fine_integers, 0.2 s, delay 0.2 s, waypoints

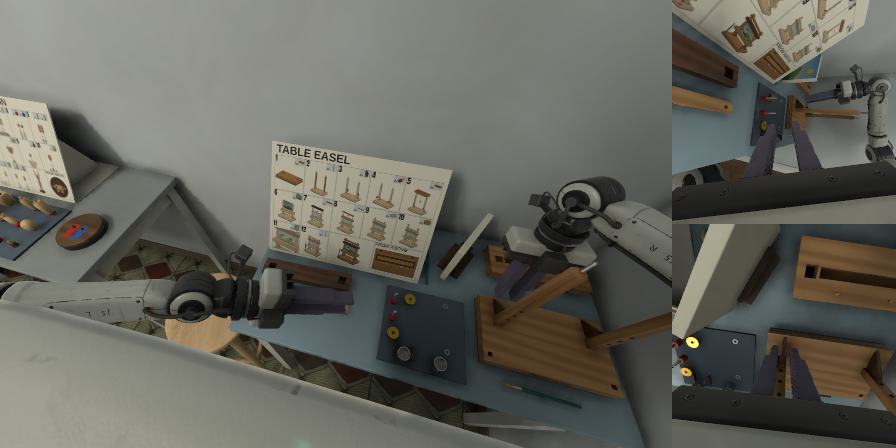R 453 -298 807, -20 0 -98, -1 -100 0, 20. L 320 50 860, 33 -84 -42, 24 -36 90, 27. Base. Head 14 53. Camera 142 18 1352, 59 15 -80, 25 -97 0
45342,-29823,80653,-31220,150,3215,1962,32033,5013,85999,19583,4619,1859,2673,0,0,0,2484,9194

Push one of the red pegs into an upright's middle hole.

45333,-29863,80545,-31240,208,3197,1962,33665,561,85679,21056,2091,2436,2223,-9,0,-3,2446,9188
